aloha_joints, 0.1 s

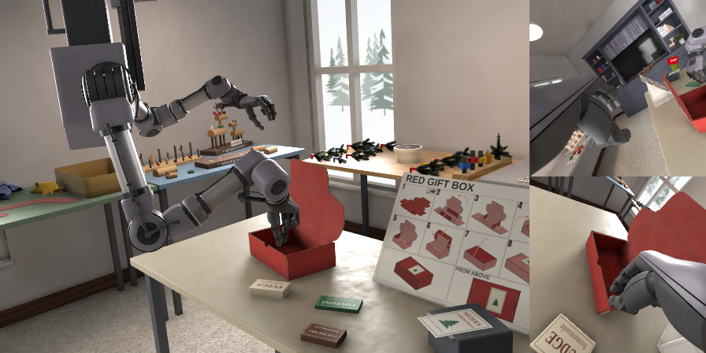R joints 3 8 116 41 -97 -50, 423 -206 875, 0 0 -100, 43 90 0, 6, tips 15 35 124, 21 55 126, 5 58 125, -11 40 66, -27 38 59. L joints 15 58 110 110 -55 -43, 526 315 1127, 33 -49 -81, -45 67 -59, 45, tips 15 -17 124, 23 -77 125, 5 -77 125, -11 -40 66, -27 -37 59. Torso joints 493. Base. Camera 132 -1487 1366, 20 95 -23, 97 -22 -9
[0.259, 1.019, 1.913, 1.919, -0.968, -0.743, 0.47, 0.015, -0.017, 0.124, 0.023, -0.077, 0.125, 0.005, -0.077, 0.125, -0.011, -0.040, 0.066, -0.027, -0.037, 0.059, 0.049, 0.137, 2.027, 0.712, -1.695, -0.879, 0.06, 0.015, 0.035, 0.124, 0.021, 0.055, 0.126, 0.005, 0.058, 0.125, -0.011, 0.040, 0.066, -0.027, 0.038, 0.059, 0.493, 0.000, 0.000, 0.000]

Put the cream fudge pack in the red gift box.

[0.259, 1.019, 1.913, 1.919, -0.967, -0.743, 0.47, 0.015, -0.017, 0.124, 0.023, -0.077, 0.125, 0.005, -0.077, 0.125, -0.011, -0.040, 0.067, -0.027, -0.037, 0.059, 0.049, 0.137, 2.027, 0.712, -1.695, -0.879, 0.00, 0.015, 0.039, 0.124, 0.021, 0.051, 0.125, 0.005, 0.053, 0.125, -0.011, 0.040, 0.066, -0.027, 0.037, 0.060, 0.493, 0.000, 0.000, 0.000]
